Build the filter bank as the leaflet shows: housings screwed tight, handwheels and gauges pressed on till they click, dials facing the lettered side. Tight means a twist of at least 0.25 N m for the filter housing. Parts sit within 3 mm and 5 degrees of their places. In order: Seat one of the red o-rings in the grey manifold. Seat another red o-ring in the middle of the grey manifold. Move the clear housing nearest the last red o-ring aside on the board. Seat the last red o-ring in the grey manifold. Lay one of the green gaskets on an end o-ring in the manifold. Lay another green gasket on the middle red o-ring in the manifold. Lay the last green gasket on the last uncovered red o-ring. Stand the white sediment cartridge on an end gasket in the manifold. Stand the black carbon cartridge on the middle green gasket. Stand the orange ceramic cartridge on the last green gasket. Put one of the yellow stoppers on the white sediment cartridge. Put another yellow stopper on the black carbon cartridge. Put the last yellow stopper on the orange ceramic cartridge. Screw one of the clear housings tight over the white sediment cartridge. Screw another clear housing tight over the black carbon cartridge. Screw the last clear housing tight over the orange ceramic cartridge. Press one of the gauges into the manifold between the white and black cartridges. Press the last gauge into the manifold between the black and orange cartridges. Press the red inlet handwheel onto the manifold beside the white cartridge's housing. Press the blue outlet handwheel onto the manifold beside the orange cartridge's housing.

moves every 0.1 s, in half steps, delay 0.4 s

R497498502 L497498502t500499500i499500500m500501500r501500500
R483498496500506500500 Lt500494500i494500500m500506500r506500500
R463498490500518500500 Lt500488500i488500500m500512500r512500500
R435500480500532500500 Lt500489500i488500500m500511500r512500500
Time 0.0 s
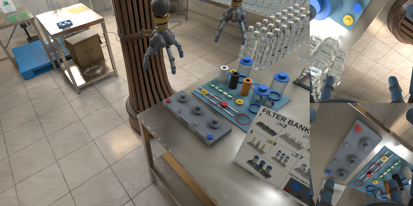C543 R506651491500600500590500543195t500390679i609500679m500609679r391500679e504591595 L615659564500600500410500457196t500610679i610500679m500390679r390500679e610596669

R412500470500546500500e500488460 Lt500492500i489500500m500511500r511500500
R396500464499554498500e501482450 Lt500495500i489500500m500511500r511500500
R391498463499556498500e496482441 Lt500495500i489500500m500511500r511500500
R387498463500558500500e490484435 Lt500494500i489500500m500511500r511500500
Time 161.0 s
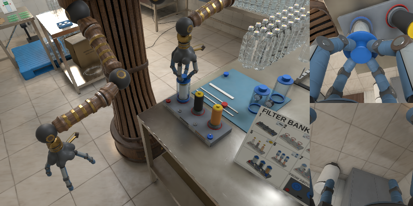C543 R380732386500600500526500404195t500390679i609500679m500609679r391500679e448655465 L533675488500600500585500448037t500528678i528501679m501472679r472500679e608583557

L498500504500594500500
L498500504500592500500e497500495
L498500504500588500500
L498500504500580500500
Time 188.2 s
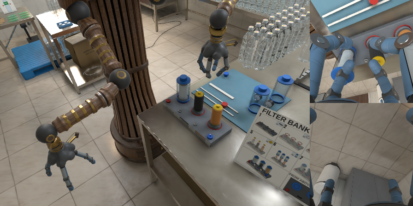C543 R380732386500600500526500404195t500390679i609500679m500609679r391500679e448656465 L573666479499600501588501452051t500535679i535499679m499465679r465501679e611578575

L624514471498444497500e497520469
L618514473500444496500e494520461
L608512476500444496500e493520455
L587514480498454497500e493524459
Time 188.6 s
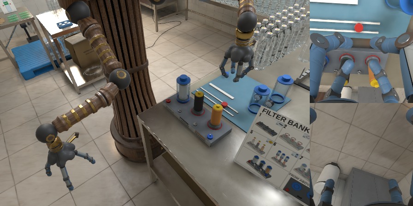C543 R381732386500600500526500404195t500390679i609500679m500609679r391500679e448656465 L601669473499600500600501493052t500536679i535500679m500464679r464500679e612582576

L555522486498476497500e494528468
L526524493e495522477
L506512498
L497500499
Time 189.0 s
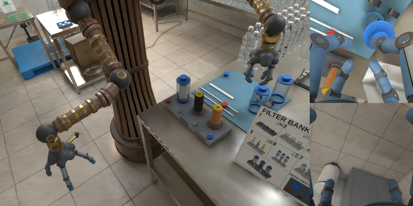C543 R381732386500600500526500404195t500390679i609500679m500609679r391500679e449655465 L628673467499600500593501536052t500536679i535500679m500464679r464500679e611586570

hold
hold
hold
hold
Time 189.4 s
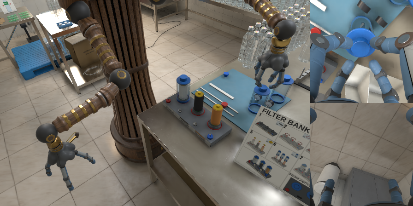C543 R381732386500600500526500404195t500390679i609500679m500609679r391500679e448655465 L637677466499600500589501546052t500536679i535500679m500464679r464500679e611589567

L494496499
hold
hold
hold
L494502502500498500500
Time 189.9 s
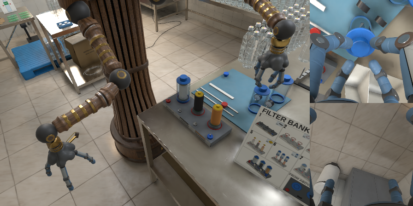C543 R381732386500600500526500404195t500390679i609500679m500609679r391500679e448655465 L637677465500600500589500545052t500536679i535500679m500464679r464500679e611589567

L494510502501496502500
L494518502
L497522502
L497524502
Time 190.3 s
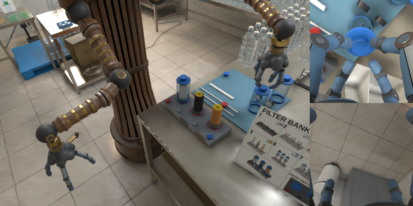C543 R381732386500600500526500404195t500390679i609500679m500609679r391500679e448655465 L636677465500600499589500545052t500536679i535500679m500464679r464500679e611589566

L497520502
L498510501
hold
L497498502
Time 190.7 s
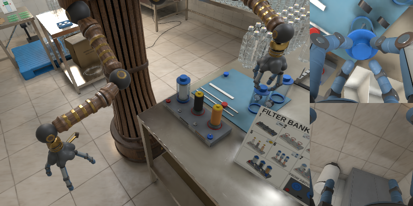C543 R381732386500600500526500404195t500390679i609500679m500609679r391500679e448655465 L636682465499600500588501547052t500536679i535500679m500464679r464500679e611592566

hold
hold
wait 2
L498496504
hold
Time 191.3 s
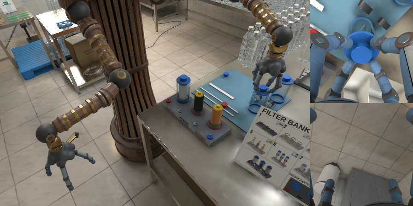C543 R381732386500600500526500404195t500390679i609500679m500609679r391500679e448655465 L636684465499600500588501547052t500536679i535500679m500464679r464500679e611594566

hold
hold
L497498499
L496500498
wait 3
Lt500494500i495500500m500505500r505500500
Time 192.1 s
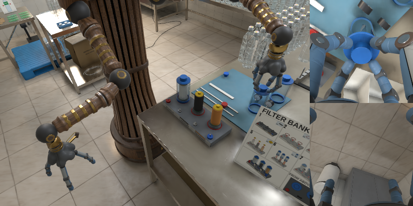C543 R381732386500600500526500404195t500390679i609500679m500609679r391500679e448655465 L636684465499600500588501547052t500536679i535500679m500464679r464500679e611594566

Lt500488500i490500500m500511500r510500500
Lt500489500i489500500m500512500r511500500
Lt500494500i495500500m500505500r505500500
Lt500495497i495500497m500506497r505500497
Lt500487492i484500491m500517490r516500491
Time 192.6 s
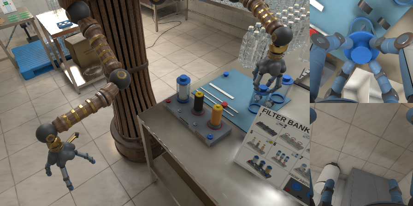C543 R381732386500600500526500404195t500390679i609500679m500609679r391500679e448655465 L636685465499600500588501547047t500533679i533500679m500467679r466500679e611594565

Lt500481489i475501486m500526485r525500486
Lt500479489i473501485m500529484r527500485
L495484503i473501485m500529484r527500485
L490464504t500480489e497478492
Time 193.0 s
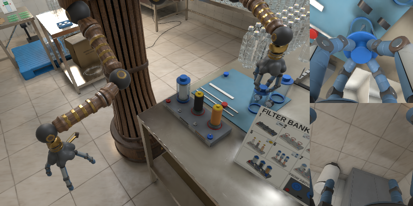C543 R381732386500600500526500404195t500390679i609500679m500609679r391500679e448655465 L636684465499600500588500547038t500528680i528500679m500471680r471500679e611594565

L478450502499486498500
L458446501499458498500
L438452499500438500500
L430452497501430502500e495468492
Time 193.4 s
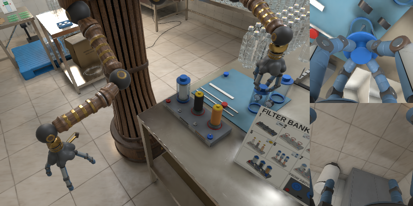C543 R381732386500600500526500404195t500390679i609500679m500609679r391500679e448656465 L636683465499600500588501547035t500527679i527500678m500472679r472500678e611594566

L425454498501428502500e492460488
L425452498500428500500e491460486
L422452497500428500500e490460488
L422450497499426503500e489460486
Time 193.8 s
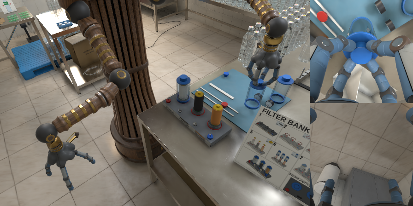C543 R380732386500600500526500404195t500390679i609500679m500609679r391500679e448655465 L626673465500600499567500574035t500527679i527500678m500472679r472500678e611586568

L422450497499426503500e487460482
L422452497501426502500e484460479
L420452497501426502500e481456474
L420450497501424502500e479454475
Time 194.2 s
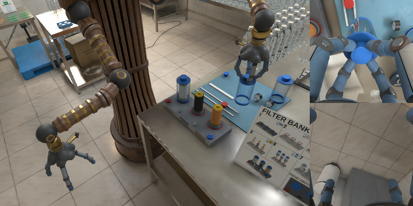C543 R381732386500600500526500404195t500390679i609500679m500609679r391500679e448656465 L610663464501600500517500599035t500527679i527500678m500472679r472500678e610576568

L421448498499422503500e478452476
L418448498498422501500i473500484m500529483r526501485e473448477
L418448498500424500500e470450472
L418448498501422502500e467450471
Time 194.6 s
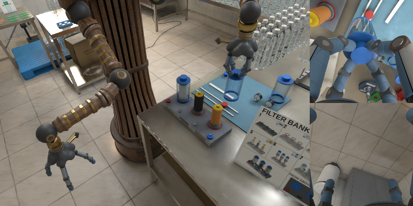C543 R381732386500600500526500404195t500390679i609500679m500609679r391500679e449656465 L593653463501600500461500592035t500527679i527500678m500472679r472500678e606565566

L418450498499420503500e463444471
L428458498498422501500e462448474
L445466499500424500500e479478478
L448474500501432502500e495508477
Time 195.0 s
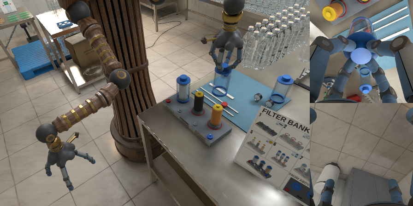C543 R380732386500600500526500404195t500390679i609500679m500609679r391500679e448656465 L576643462501600500416501554035t500527679i527500678m500472678r472500678e601552563

L442486499499444503500e504528473
L445502499498458501500e511542469
L462522500500480500500e520556471
L481530503e520560475
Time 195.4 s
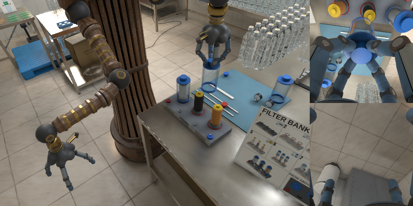C543 R380732386500600500526500404195t500390679i609500679m500609679r391500679e448655465 L561635461501600500400501497035t500527679i527500678m500472678r472500678e593541559

L492518503e510536486
hold
hold
L498496504
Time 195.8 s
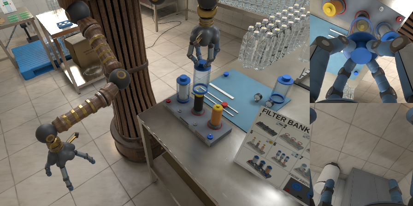C543 R380732386500600500526500404195t500390679i609500679m500609679r391500679e448655465 L552637461500600500404500472035t500527679i527500678m500472678r472500678e596548555

hold
hold
L501498502
hold
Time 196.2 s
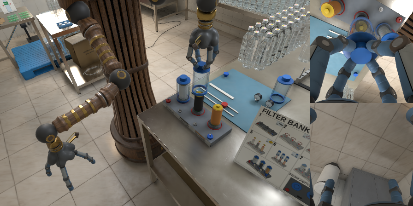C543 R380732386500600500526500404195t500390679i609500679m500609679r391500679e449656465 L551639461500600500404500473035t500527679i527500678m500472678r472500678e597552554

L499498503
hold
hold
L495500503e505516492
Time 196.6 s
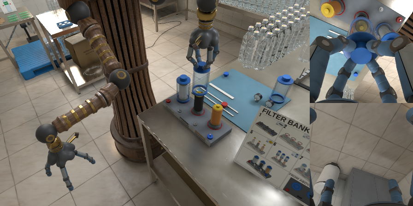C543 R380732386500600500526500404195t500390679i609500679m500609679r391500679e448656465 L552639461500600500404500473035t500527679i527500678m500472678r472500678e597552554

L495506503e511530491
L497518502e514544489
L498532504e511542488
L498546501
L498556501
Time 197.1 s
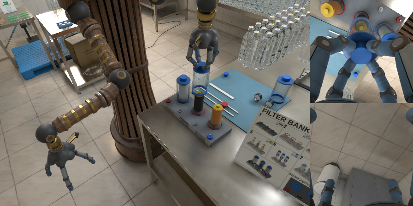C543 R380732386500600500526500404195t500390679i609500679m500609679r391500679e449656465 L551640461500600500404500473035t500527679i527500678m500472678r472500678e598553554

L498566504i473499485m499529483r526502485
L497572502497500499500e506542484
L497574502e504540483
L498570504e504542483
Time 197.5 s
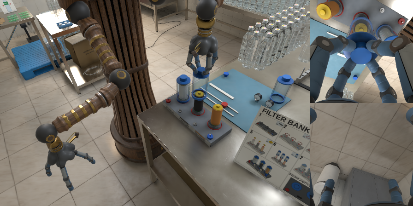C543 R380732386500600500526500404195t500390679i609500679m500609679r391500679e449656465 L551649461500600500404500473035t500527679i527500678m500472678r472500678e600561552

L499554503e503536486
L499536503e500524488
L498526504
L497518502
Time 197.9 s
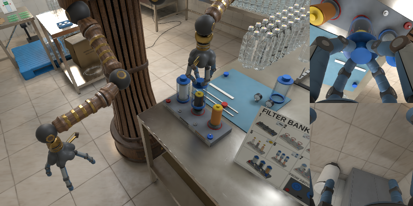C543 R380732386500600500526500404195t500390679i609500679m500609679r391500679e449656465 L551665461500600500404500473035t500527679i527499678m499472678r472500678e602569550

L498508501
hold
hold
L498500504500532500500t500483491i477500488m500525486r522501488
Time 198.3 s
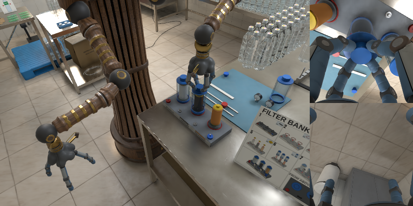C543 R380732386500600500526500404195t500390679i609500679m500609679r391500679e449656465 L551674461500600500404500473035t500527679i527499678m499472678r472500678e603575548

L498500504500564500500t500485492i480500490m500523488r520501490e500510496
L498500504500582500500t500486493i482501491m500521489r518501491
L497500502500592500500t500487493i483500491m500519490r516501492e501518494
L497500502500594500500t500487494i484500492m500518491r515501493
L498500501500594500500t500488494i485501493e500518493
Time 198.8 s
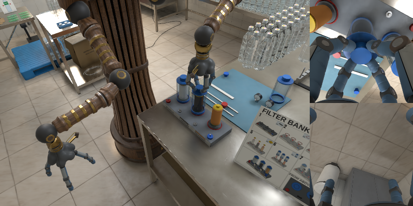C543 R380732386500600500526500404195t500390679i609500679m500609679r391500679e449656465 L551675461500600499402500482035t500527679i527499678m499472678r472500678e603576548

L499500503500594500500t500489495i486501494m501517492r514501494
L498500501500594500500e500512496
L498500501500594500500i487501494m501516492
L498500501500596500500e498512494
